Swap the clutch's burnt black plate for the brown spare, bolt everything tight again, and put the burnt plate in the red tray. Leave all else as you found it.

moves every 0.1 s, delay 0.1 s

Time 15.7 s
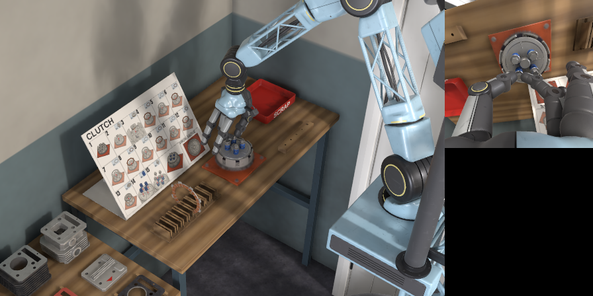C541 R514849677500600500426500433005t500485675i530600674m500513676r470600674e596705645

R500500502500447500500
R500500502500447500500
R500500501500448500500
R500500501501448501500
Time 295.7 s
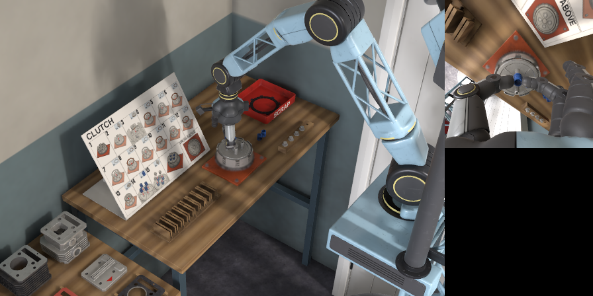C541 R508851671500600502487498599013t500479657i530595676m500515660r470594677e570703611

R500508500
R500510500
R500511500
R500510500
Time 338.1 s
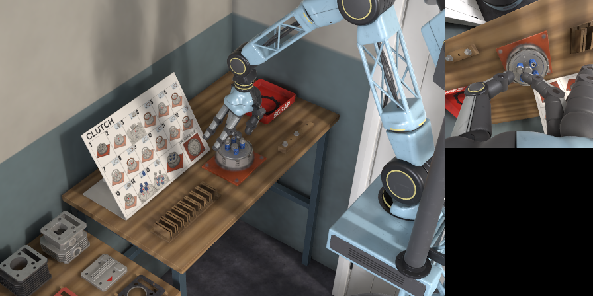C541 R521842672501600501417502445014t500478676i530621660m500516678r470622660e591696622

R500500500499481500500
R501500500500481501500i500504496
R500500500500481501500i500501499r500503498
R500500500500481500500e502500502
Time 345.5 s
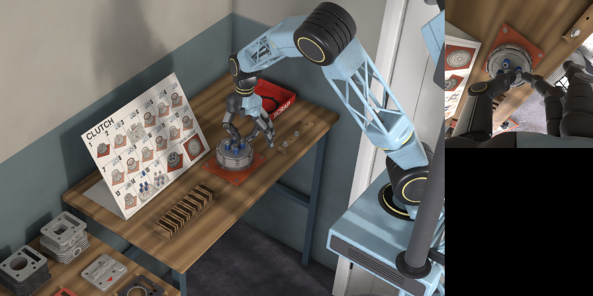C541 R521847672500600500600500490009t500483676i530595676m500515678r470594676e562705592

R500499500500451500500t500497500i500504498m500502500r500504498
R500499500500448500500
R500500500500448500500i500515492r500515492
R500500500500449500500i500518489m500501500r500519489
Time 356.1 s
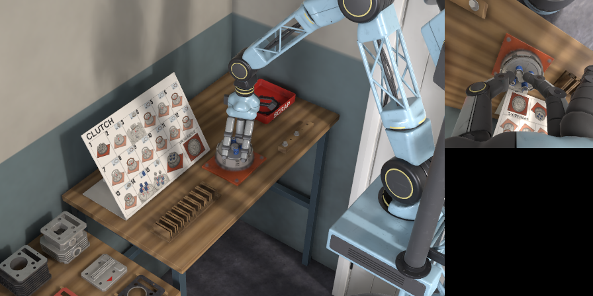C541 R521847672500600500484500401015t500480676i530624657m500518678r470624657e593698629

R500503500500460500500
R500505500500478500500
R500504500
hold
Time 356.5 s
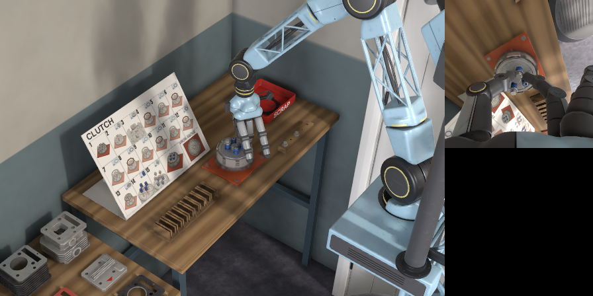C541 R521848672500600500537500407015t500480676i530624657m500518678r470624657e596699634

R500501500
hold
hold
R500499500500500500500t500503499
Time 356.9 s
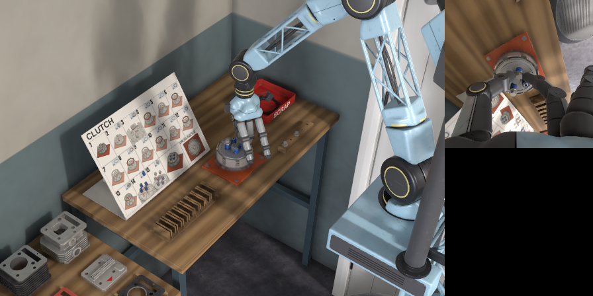C541 R521849672500600500537500407015t500480676i530624657m500518678r470624657e595699634

Rt500506499m500496500
hold
Rt500505500
Rt500501499m500498499
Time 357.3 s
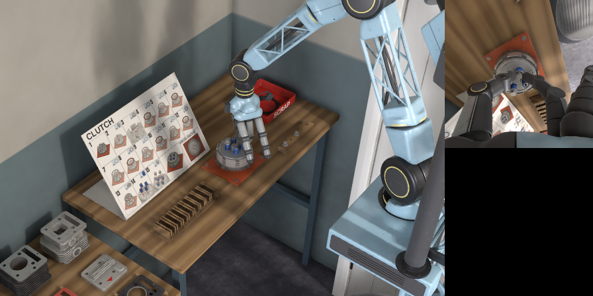C541 R521849672500600500537500407010t500483676i530624657m500516678r470624657e595699634

R501500500500503500500t500504498i500497503m500493497r500496503
R501501499500520500500t500508496i500493506m500487494r500493506
R500500499500539500500t500509496i500493506m500486494r500493506
R500500499500549500500i500492506m500487495r500492506
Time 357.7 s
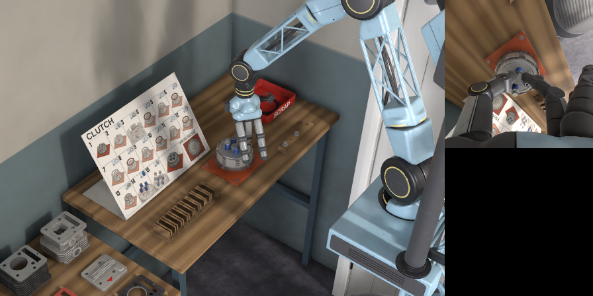C541 R521849672500600500520500402007t500484676i530621661m500515677r470620660e595699633

R500500500500550500500i500492506r500492506e488497483
R500500500500549500500i500492506r500492506
R500500500500549500500i500492505r500492505
R500500500500549500500i500492505r500492505
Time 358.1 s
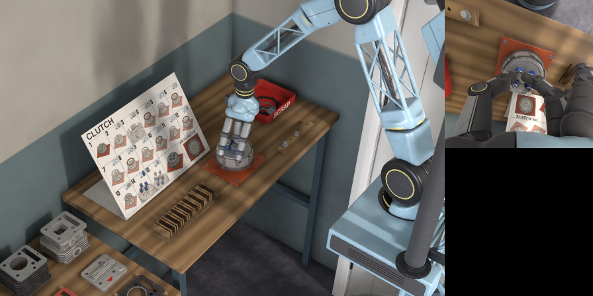C541 R521849672500600500452500412007t500484675i530612667m500514677r470611667e590698627

R500500500500549500500t500509497i500493504r500492505
R500500500500549500500i500492504r500492505
R500500500500549500500i500493504r500492504
R500500500500549500500i500494503r500494503
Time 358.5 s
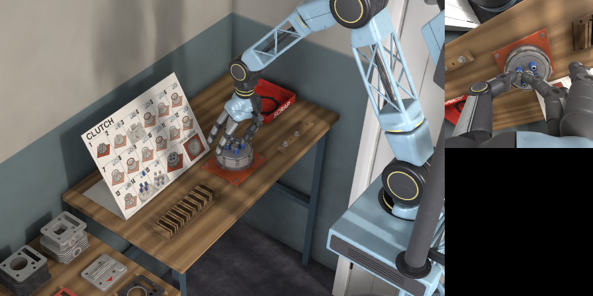C541 R521849672499600500407499464007t500484676i530602673m500514677r470602673e587698622

R500500500500549500500i500494503r500496502
R500500500500550500500t500509496i500496502r500496502
R500500500500550500500
R500500500499549500500
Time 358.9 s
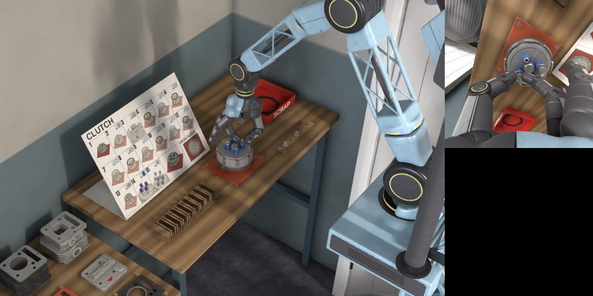C541 R521849672499600500405499533007t500484676i530596676m500514677r470596676e583698617

R500500500499549500500
R500500501500549499500e486503484
R500500500500549499500
R500500500500550500500
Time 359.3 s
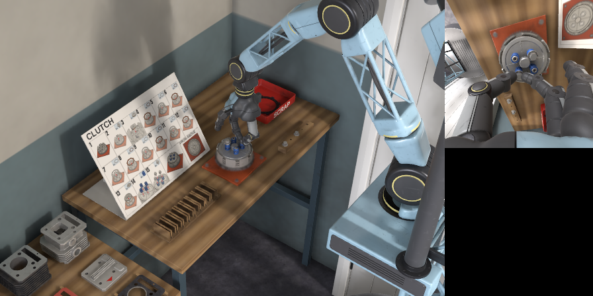C541 R521849672500600500448500586007t500484675i530596676m500514677r470595677e578699611

R500500500500551500500
R500500500500551500500
R500500500500551500500
R501500500500551500500
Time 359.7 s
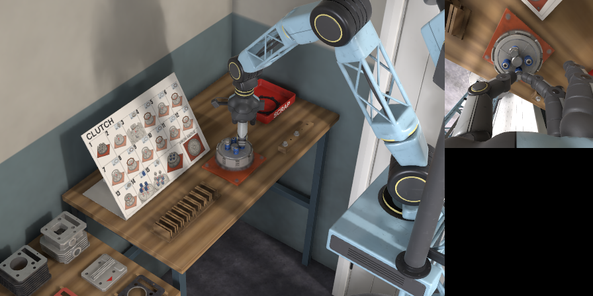C541 R521849672500600500518500598007t500484675i530596676m500514677r470595677e573700606

R500500500500551500500
R500500500500552499500e483508481
R501500500500552500500
R500500500500551500500
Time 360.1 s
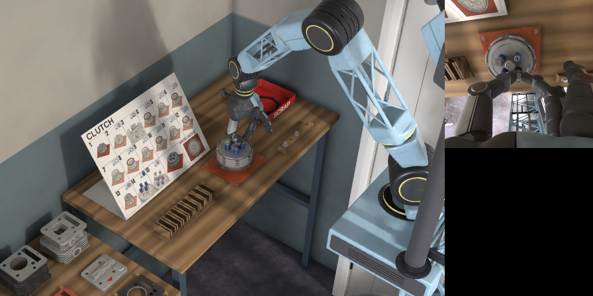C541 R521848672500600500579500561007t500484675i530596676m500514677r470595677e568702599

R501500500500551500500
R501500500500551499500
R500500500500538500500
R500500500500519500500
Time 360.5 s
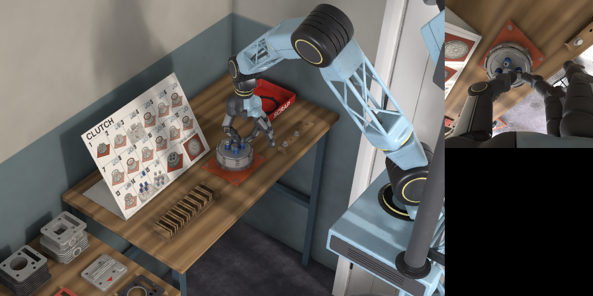C541 R521848672500600500600500495007t500484675i530596676m500514677r470595677e561706592

hold
hold
Ri500499500m500489496
R501499500t500504498m500495498
R501497500t500499500i500501500m500500501
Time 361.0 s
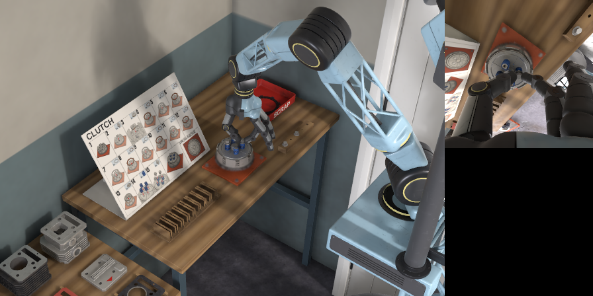C541 R521848672500600500599500486007t500484675i530595676m500514677r470595677e559707590

R501495500i500501500m500501500
R500494500500497500500
R500496500500480500500t500499500m500501499e506495505
R500499500500461500500t500498500i500503498r500504498e511492512
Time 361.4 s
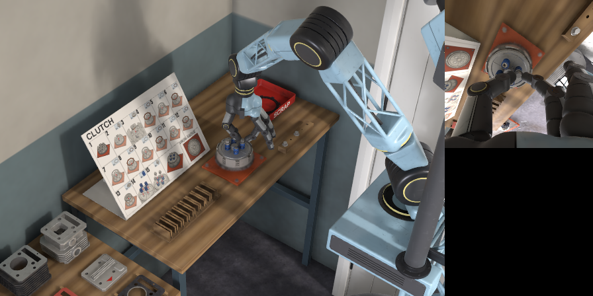C541 R521847672500600500599500487009t500483676i530596676m500515677r470595677e560706590

R501500501500450500500i500515491m500502500r500516491
R501500500500448500500t500498500i500521487m500502501r500520488
R500500500500449501500i500519487r500520487
R500500500500449500500i500515489r500515489
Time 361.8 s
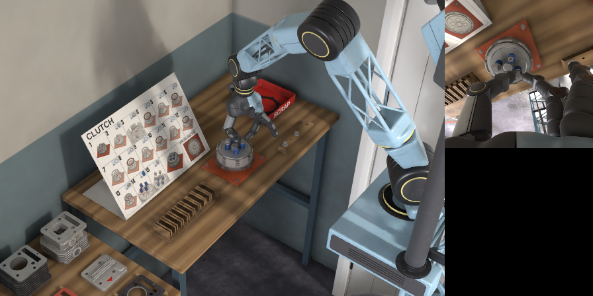C541 R521847672501600500588499547012t500481676i530608670m500517677r470607670e566703596

R500500500500449500500i500510492r500511492
R499500500500449500500r500507494
R500500500499449500500r500504497
R500499500499449500500i500502499
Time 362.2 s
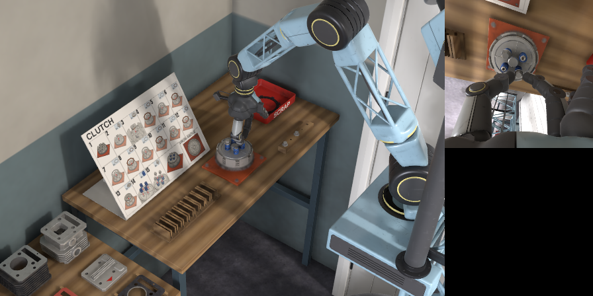C541 R521847672500600501534499594014t500480676i530623658m500518678r470624658e572700603

R500500500500450500500r500504497
R500500500500451501500r500502498
R501499500500451501500
R501499500500451500500i500502498
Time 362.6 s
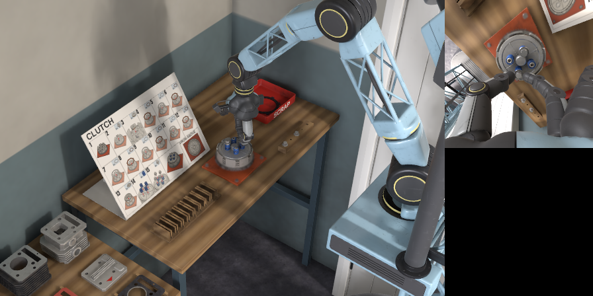C541 R521847672500600500464500593014t500480676i530624658m500518678r470624657e577698609

R501500500500451500500r500502498e508499510
R500500500500451500500
R500500500500451500500
R500500500500451500500r500503497
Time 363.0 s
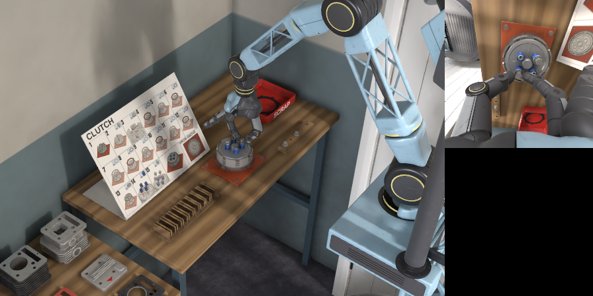C541 R521847672500600500413500549014t500480676i530623659m500518678r470622659e581698613

R500500500500451500500
R500500501500451500500
R500499501500451500500
R500500500500451500500
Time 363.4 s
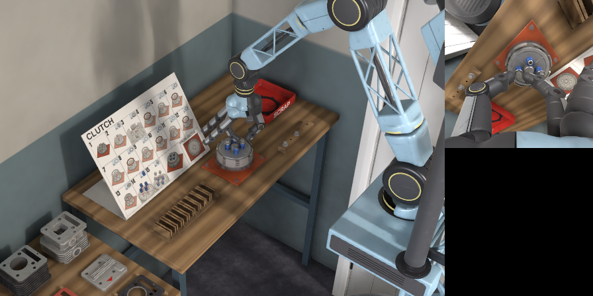C541 R521847672500600500402500481014t500480676i530623659m500518678r470622659e585697619

R500500500500451500500
R500500500500451500500
R500500500500451500500
R500500500500452500500
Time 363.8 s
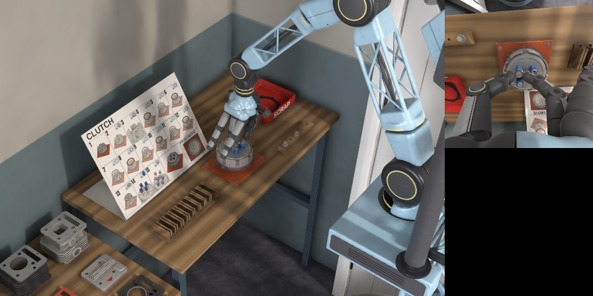C541 R521847672500600500437500422014t500480676i530623659m500518678r470622659e589697624

R500500500500452500500
R500501500500451500500
R501502500500451500500
R501503500500460500500e505502510
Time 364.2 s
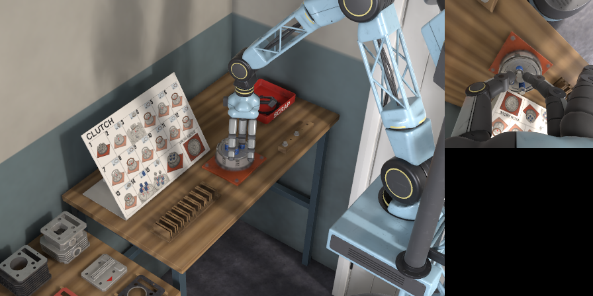C541 R521847672500600500501500400014t500480676i530623659m500518678r470622659e593698629

R500504500500478500500
R499504499
hold
hold
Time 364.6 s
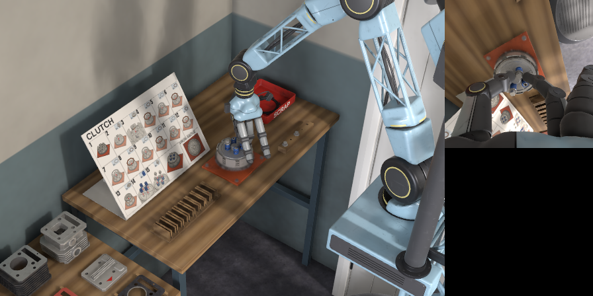C541 R521849672500600500538500407014t500480676i530623659m500518678r470622659e594699633

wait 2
R500500501t500503500i500502498m500497500r500503497
Rt500505500m500495500
hold
Rt500505500i500502498m500501500r500503497
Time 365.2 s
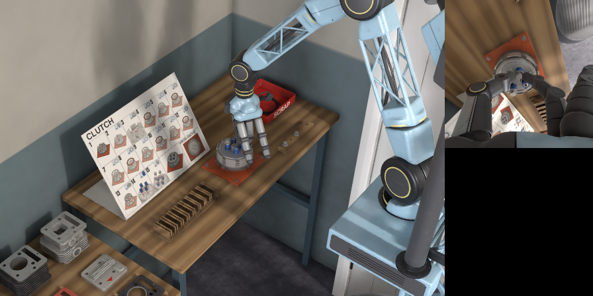C541 R521849672500600500537500407011t500482676i530623659m500516678r470622660e594699633

Rt500501499m500496498
R500501500500503500500t500505498i500499500m500490496r500500499
R501501500500520500500t500508496i500495504m500484494r500496503
R500500500500539500500i500492506r500493505
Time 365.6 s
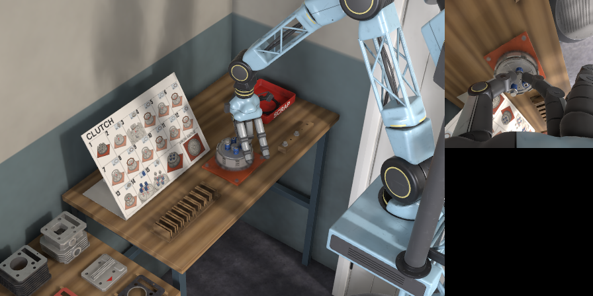C541 R521849672500600500534500406008t500484676i530620661m500515678r470619662e594699633

R500500500500549500500t500509496i500493505m500485494r500494505
R500500500500550500500i500496503r500496503
R500500500500549500500i500499501r500498501
R500500500500549500500
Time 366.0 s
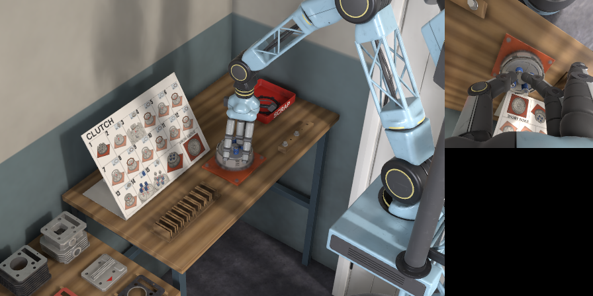C541 R521849672500600500468500405007t500484675i530607671m500514678r470610669e591698628

R500500500500549500500
R500500500500549500500i500499500r500496503
R500500500500549500500r500494503
R500500500500549500500
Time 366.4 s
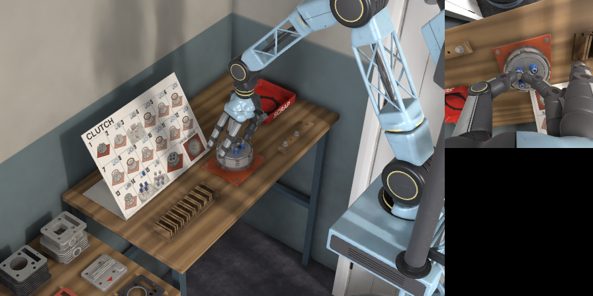C541 R521849672500600500415499448007t500484675i530607671m500514678r470608670e587698623

R500500500500549499500i500496502r500501499
R500500500500549499500i500494504e487501484
R500501500500549500500
R500500500500549500500i500495503
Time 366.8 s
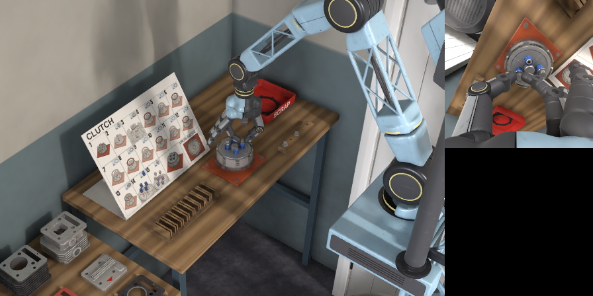C541 R521849672500600500401500515007t500484675i530604673m500514677r470602674e583698617

R500500501500550500500i500499500m500487495
R500501500500550499500
R500500500500551500500i500500499
R500500500500551500500i500497501
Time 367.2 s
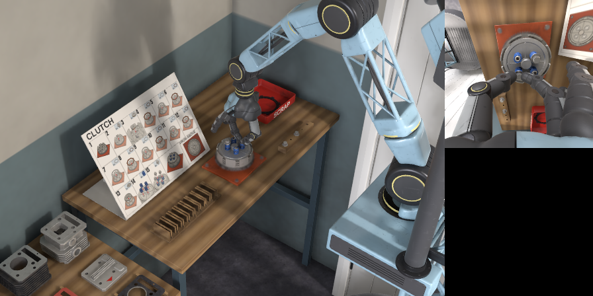C541 R521849672500600500435500576007t500484675i530601674m500514677r470603673e578699612

R500500500500551500500
R500501500500551499500i500495502
R500501500500551500500e484506483
R500501500500551500500
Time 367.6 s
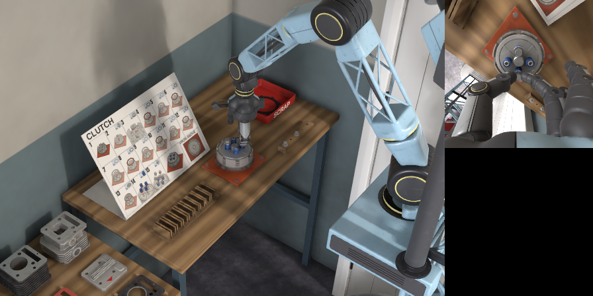C541 R521849672500600500502500600007t500484675i530597675m500514677r470603673e574700606

R501501500500551500500
R500501500500551500500
R500501500500551500500
R500500500499552500500
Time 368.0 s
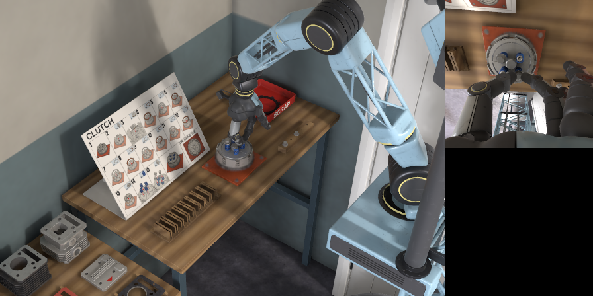C541 R521849672500600500567500574007t500484675i530595676m500514677r470603673e568702599

R500500500499552500500
R500501500500551500500
R500501500500550499500
R500500500500537499500e485510484
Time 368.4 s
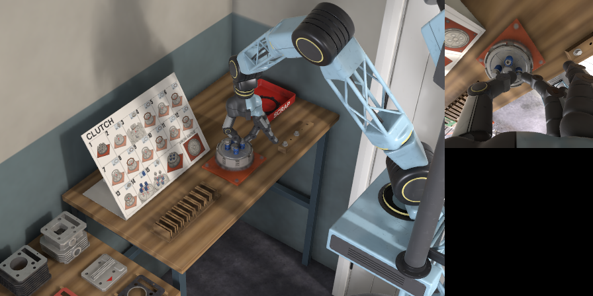C541 R521849672500600500599500510007t500484675i530595676m500514677r470603673e561705593

R500500500500517500500
hold
hold
R500499500t500508497m500488496r500506496
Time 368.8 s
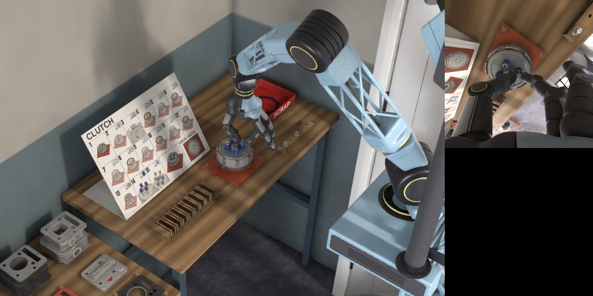C541 R521849672500600500599500486007t500484675i530595676m500514678r470603673e558708589

R500497500500500500500t500504498m500495498r500502499
R500496500t500499500m500500499r500501500
R501495500500497500500m500500499
R501496500500480500500t500499500m500500499r500499500
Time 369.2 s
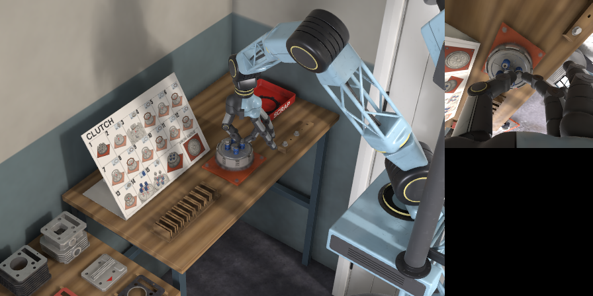C541 R521848672500600500599500486009t500483675i530595676m500515678r470604673e558707589

R500499500500461500500t500498500m500501500r500499501
R500500501500450500500i500511494m500503501r500508495
R500500500500448500500t500498500i500516491r500513491
R500500500500449500500r500512491
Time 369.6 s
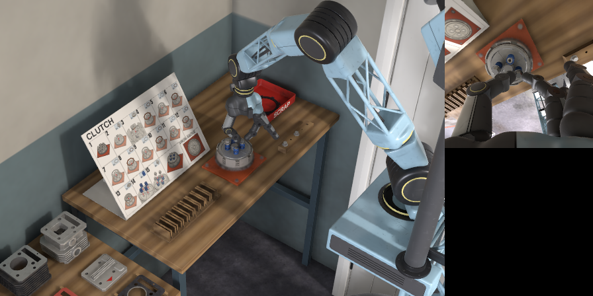C541 R521847672501600500592499539011t500482675i530600674m500516678r470607671e563704593

R500500500500449500500t500499500i500513492r500511491
R501500500500449500500i500511492m500501500
R501499500500449501500t500499500i500510493r500508493
R500499500499449500500i500509493r500505496e512495514
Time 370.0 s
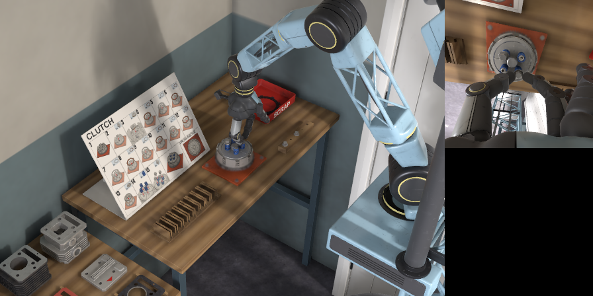C541 R521847672501600501543499590013t500481675i530616663m500517678r470614666e569701600

R500499500499449500500i500506495r500506496
R500500500500449500500i500504497
R501500500500449501500r500505496
R500500500500450500500i500501499r500507494
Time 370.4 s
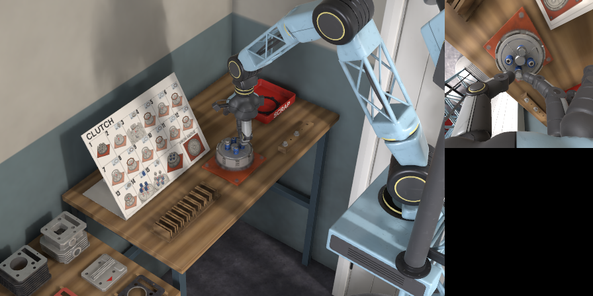C541 R521847672500600500472500596014t500480675i530624657m500518678r470618662e575699606

R499500500500451500500
R500500500500451500500
R501500500500451500500r500502498
R501500500500451500500
